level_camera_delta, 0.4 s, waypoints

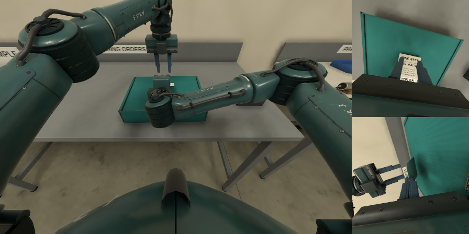R -45 242 411, -5 24 97, 1 97 -24, 0. L -50 221 505, 0 100 6, 100 0 3, 34. Base. Head 0 45. Camera 363, 0 71 71, 100 0 0

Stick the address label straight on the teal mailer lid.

R500524499502501500500 L501520497502500500500 B501500500
